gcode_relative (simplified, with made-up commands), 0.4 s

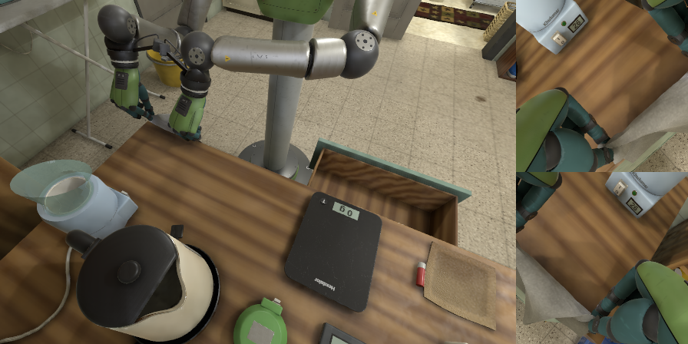R 534 -276 911, -24 3 -97, 97 8 -24, 0, tips 15 39 126, 17 53 126, 6 45 63, -10 43 56, -22 42 51. L 551 -129 908, -25 3 -97, -92 29 25, 0, tips 12 -39 125, 17 -52 126, 7 -45 62, -10 -43 56, -22 -42 51. Camera 912 172 1388, -53 -16 -83, -33 94 2

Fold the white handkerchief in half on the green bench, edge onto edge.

T1 G91 G1 X30.8 Y-4.0 Z-18.8 A-0.7 B6.7 C0.0 S0.5
T2 G91 G1 X30.1 Y-3.8 Z-19.3 A1.7 B6.0 C-0.1 S0.0
